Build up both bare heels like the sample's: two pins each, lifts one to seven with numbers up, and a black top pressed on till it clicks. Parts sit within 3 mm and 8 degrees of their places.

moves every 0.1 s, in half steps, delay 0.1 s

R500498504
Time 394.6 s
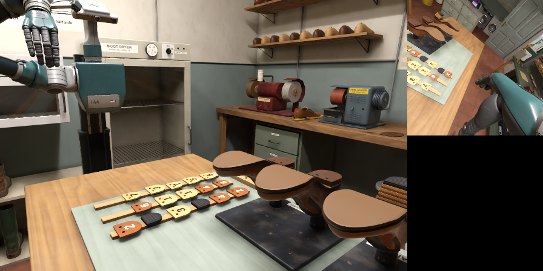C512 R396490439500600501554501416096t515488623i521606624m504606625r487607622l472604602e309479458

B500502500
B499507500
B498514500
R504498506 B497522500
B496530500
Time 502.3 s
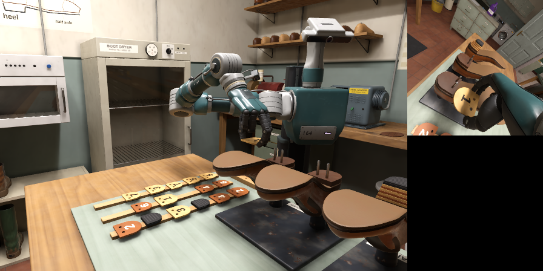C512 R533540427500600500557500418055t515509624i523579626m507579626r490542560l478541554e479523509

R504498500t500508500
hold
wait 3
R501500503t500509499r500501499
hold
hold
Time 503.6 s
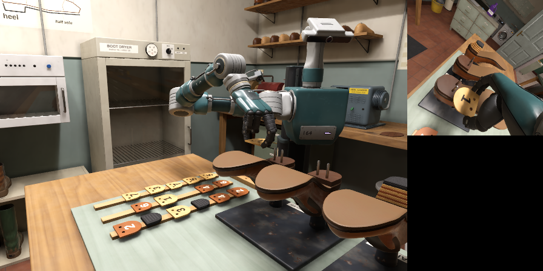C512 R535540427500600500557500418055t515509624i524579625m507579625r490542558l478541553e479522508

R549504499498498499500t500511499i500496500m499496499r500500499
R558504498t501512499i500495500m499495499l500500499
R556504499501498498500r500501497l500501498e504484478
R544506501501498498500t501509499
R529506502t500508500i499495500
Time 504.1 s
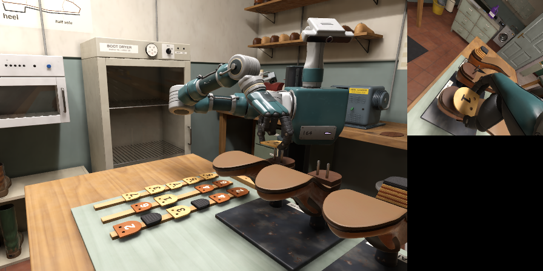C512 R546541426501600500558499418054t516510624i524579625m506579625r490542558l478541553e480519502

R516508502t500506500i499496500m500496500
R508504501t500506500i499497500m500497500r500500501l500500501
Rt500506500r500499502
Rl500499502
Rr500499502
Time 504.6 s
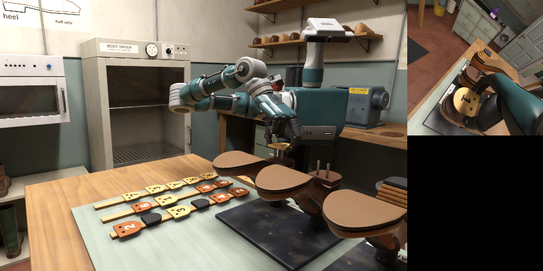C512 R550542426502600500558499419055t516509624i523579626m506579626r490542558l478541553e480518500

Rt500508500
R501502503500498500500
R502504501i500496499m500496499r500501499l501501499
R502508501
R502508501t499508500
R503506503t499509499r500500499
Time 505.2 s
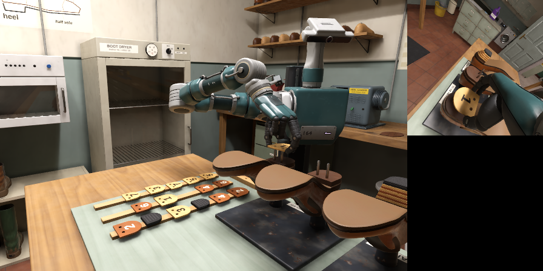C512 R550543426502600500559499419054t516509625i523579625m506579625r490542559l479541553e480518501

Rt500511499i500496500r499500498l500500499
Rm500495499r499501498
R502498501t501510500l500501499
R502500501t500507500m500496499l500500499
R501510503t500506500i500497500l501500500
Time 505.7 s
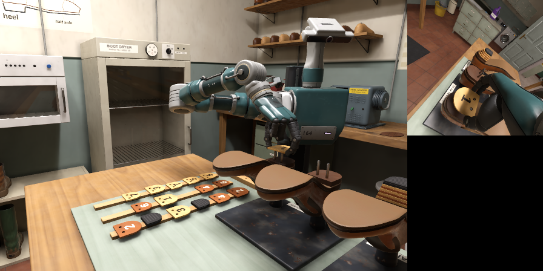C512 R550544426502600500559499419054t515510624i524579625m506579625r490543557l478541552e480519501

R503520503500502500500r500499501l500499501
R503526503t501509500i500496500
R501526503t501510499
R501522503m500496499r500501499l501500500
R501516503l501501499
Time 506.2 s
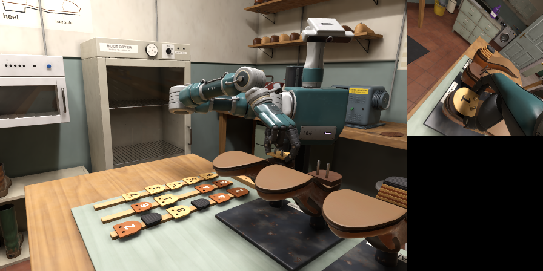C512 R550550426502600500558499419054t515510625i524579626m506579625r490542558l478541553e480520502

Rt500508500
Rt500506500i499496499
Rt500505500i499497499m500497499r500499501l500499501
Rm500497500r500499502l500499502
Rt500505500i500498500m500498500
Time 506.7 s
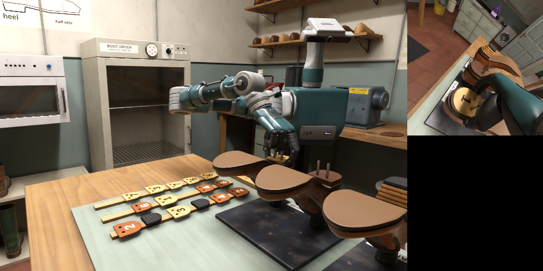C512 R550552426502600500558499419054t515509624i523579625m506579625r490543557l478541552e479521503

Rt500502500i500499500m500499500r500501499l500501499
Rt500499500i500500501m500500499
Rt500499500i500501500m500501500
Rt500498500i500502500m500502500
Rt500498500i500503500m500503500
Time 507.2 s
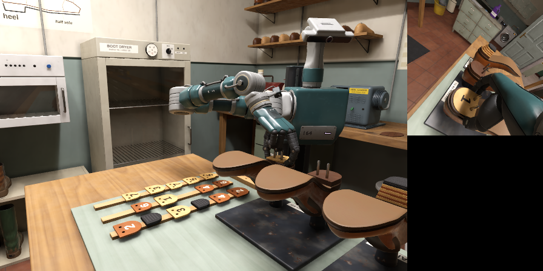C512 R550552426502600500558499419057t515508624i523580626m506580625r490543557l478542552e479521503

Rt500496500i500504500m500504500
Rt500499500i500505500m500505500r500498503l500500501
R502496501t500501500r500499504l501498505
R496480499r500500504l500499503
R488462493r500500504l501497504
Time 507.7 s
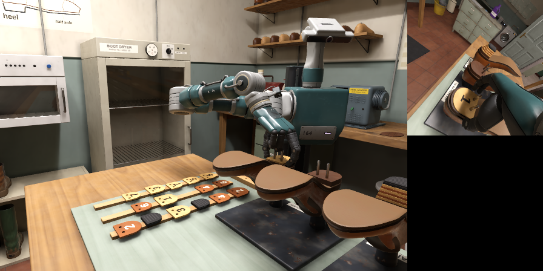C512 R550551426502600500558499419065t515506624i523586626m506585625r490541560l478541553e479521503

R473446488r500500502l501499504
R456438486r500500502l501499503
R429456491499502502500r500500502
R408482496l500500501
R396498498
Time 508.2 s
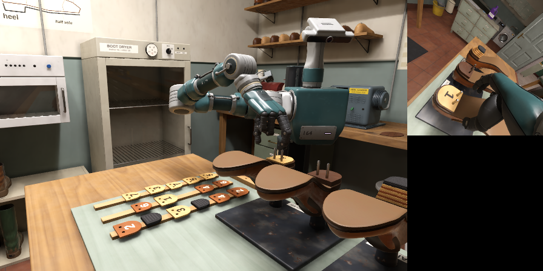C512 R540539423501600500558499418064t515507624i523586626m506586625r490542564l479539559e479520503

R394502497r500499501
R396502498499500502500
R396500498r500499501
R397504496
R396510492499502502500
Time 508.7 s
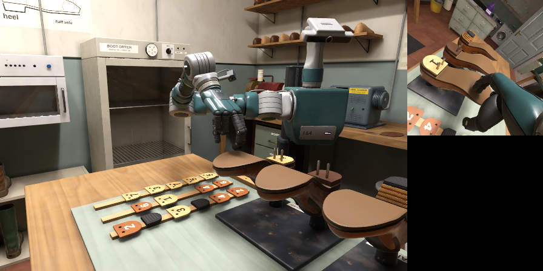C512 R511540422501600499558499418064t515507624i523586626m506586625r490541566l479539559e479524512

R399518484
R404524477499500504500
R410534471
R415544464
R422550458501502503500
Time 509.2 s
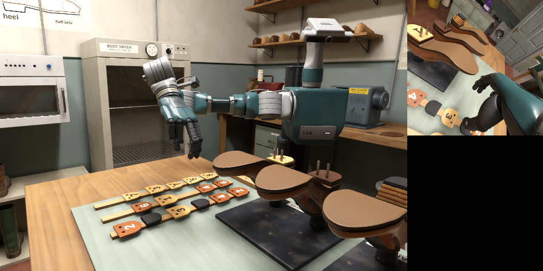C512 R484545417500600499557499418064t515507624i523586626m506586625r490540566l479539559e479524511

R426552453
R427554454499500504500
R427556454
R427558454
R433560456499502502500e529486404
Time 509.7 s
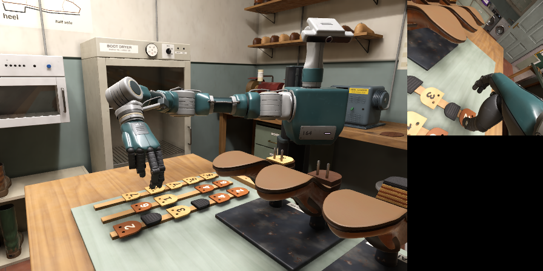C512 R463560405499600499557500418064t515507624i523586626m506586625r490540566l479539559e481522496

R447564465
R460560475
R483560489
R496546499
R502522505
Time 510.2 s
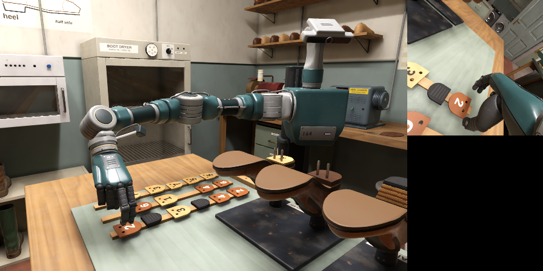C512 R450577396499600499557500418064t515507624i523586626m506586625r490540566l479539559e487524476

R505506504
hold
hold
hold
hold
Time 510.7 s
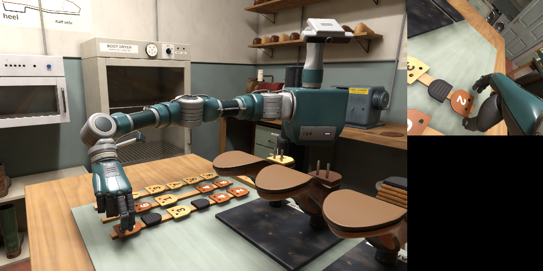C512 R450580396499600499557500418064t515507624i523586626m506586625r490540566l479539559e487526475

R506496507
hold
hold
hold
R506514502501500498500
R505530504501500496500
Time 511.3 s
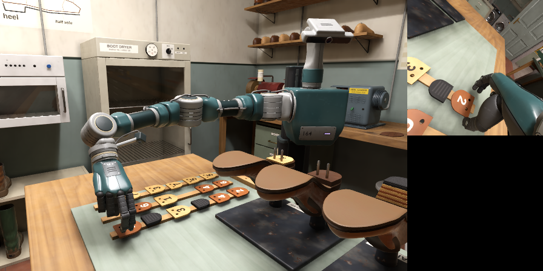C512 R450580396499600499557500418064t515507624i523586626m506586625r490540566l479539559e487526476

R505532504
R505520504
hold
R505500504
hold
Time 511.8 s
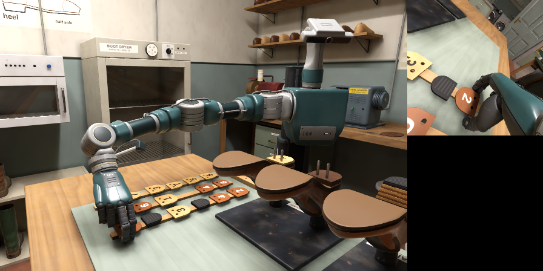C512 R450586396500600500557500418064t515507624i523586626m506586625r490540566l479539559e488529474

hold
Rt500503500i500498500m500497500
Rt500505500i500496500m500495500
Rt500505500i500496500
Rt500505500i500495500m500496500
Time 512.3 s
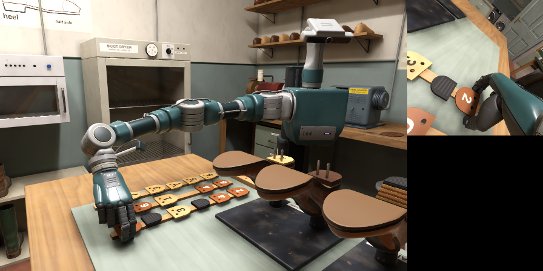C512 R450587396500600500557500418058t515510624i523584625m506583625r490540566l479539559e488529473

Rt500503500i500499500m500499500
Rt500508500i500497500m500496500r500500498l500500499
Rt500513499i500495500m500494499r500500497l501500497
Rt501514499i500494500m500493499
R505494504t501514498i500492499m500491498r500500497l501501497
R505480504t501514498r500500497l501501497
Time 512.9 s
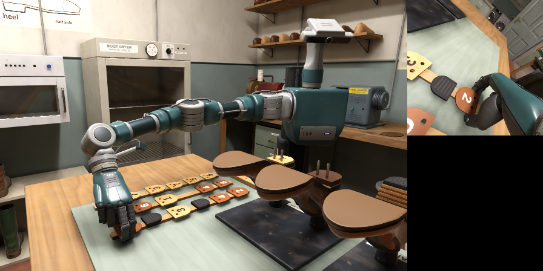C512 R450586396500600500557500418052t515514625i524581626m506581625r490540563l479539557e488529473

R506462507t501513498
R517442513t501512498i499495499m500494499r500500497l500500498
R531430520t500511499l500500498e476466553
R548430533t500510499i499496500m500495500r500501497l500500498
R565438543t500509499i500496500l500501498
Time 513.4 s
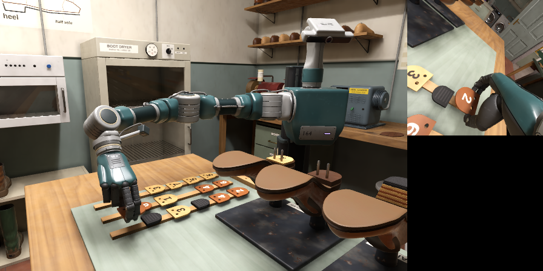C512 R454574398500600500557500418052t515513624i523580625m506580625r490540559l479540553e485524481

R575440551m500495499
R581438553t501508500i500496500r499501499
R583436552t501507500i500497500m500496499r499502499l500501500
R583436552r500501500
R581436551t500510499m500496499
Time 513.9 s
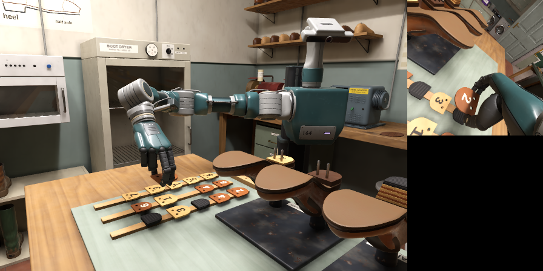C512 R474558411500600499556500417052t516513625i524580625m507580625r490542557l478541551e479523505

R583438552t500511499i499496500m500495499
R586442549i499495500r500501499
R592448545
R600460535t500510499i500496499l500500499
R607468527t500509499
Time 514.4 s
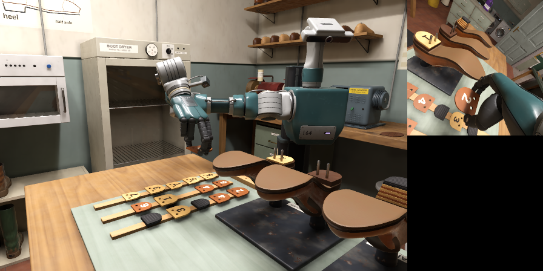C512 R496543424500600499556500417052t516513625i523580626m507580625r490543556l478542551e479526516

R610480519t500508499m500496499
R613490512l500500501
R607496505t500509499m499495499
R599500504t501511499
R580500504i500496500l501500500
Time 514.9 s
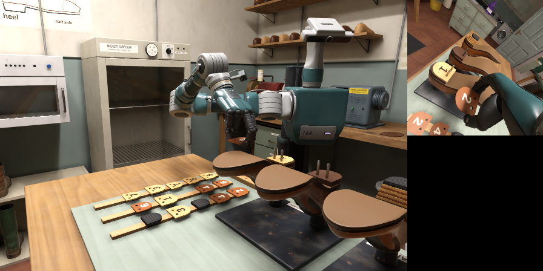C512 R524539427499600500556500417052t515513624i524580625m506580625r490543556l478542551e479524513

R558500504
R533498502t500511499
R515498501t500510499
hold
hold
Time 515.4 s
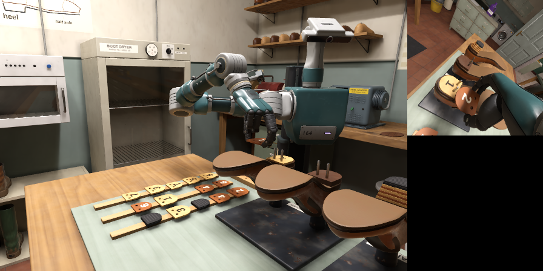C512 R535540427500600500556500417052t516513624i524580625m506580625r490543556l478542551e479522508

hold
hold
R501500503t500509499
R499500502500502500500
R500500500
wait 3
R516500502500498500500
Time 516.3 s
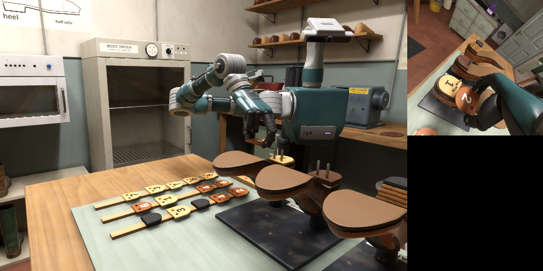C512 R534540427500600500556500417052t516513624i524580625m506580625r490543556l478542551e479522508

R533502502
R551504502500498500500
R558504500500496500500
R553504500
R542506501500498500500
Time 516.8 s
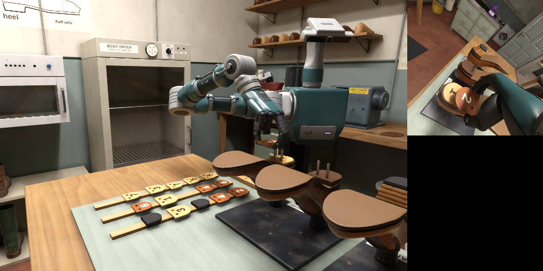C512 R543541426500600500557500418052t516513624i524580625m506580625r490543556l478542551e479521503

R529506502
R516504502
R508506501
R504508501
R501510503
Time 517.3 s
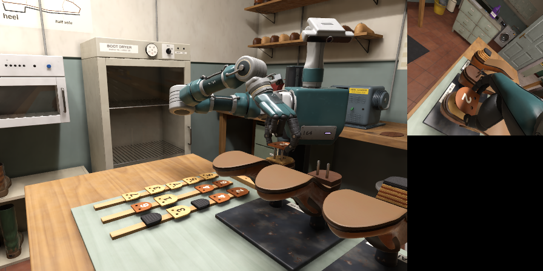C512 R550542426500600500558500419052t516513624i524580625m506580625r490543556l478542551e480520499

R501510503
hold
hold
hold
R501510503
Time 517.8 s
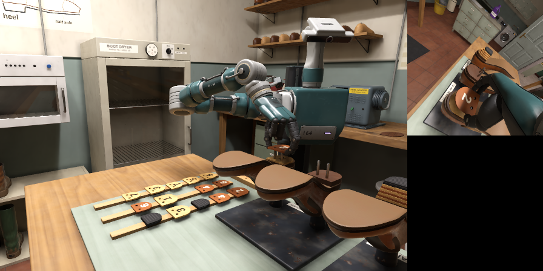C512 R550544426500600500558500419052t516513624i524580625m506580625r490543556l478542551e480520500

R501520503
R503524503
R503524503
R504520501
R502512501
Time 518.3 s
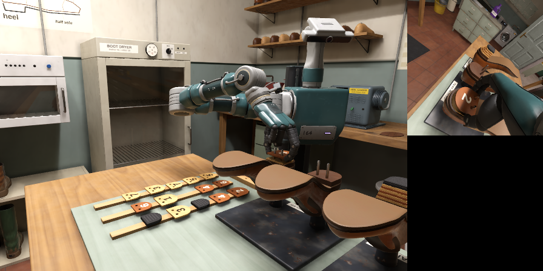C512 R550549426500600500558500419052t516513624i524580625m506580625r490543556l478542551e480521502

R501506503
hold
hold
hold
Rt500505500i499498500m501497500
Rt500501500i500500501m500499500
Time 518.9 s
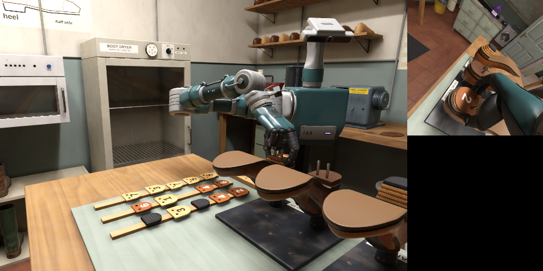C512 R550551426500600500558500419052t516513624i524580625m506580625r490543556l478542551e479522502

Rt500499500i500501500m500501500
Rt500498500i500502500m499502500
Rt500498500m500502500
Rt500497500i500503500m500503500
Rt500497500i500503500m500503500r500499502l500499501
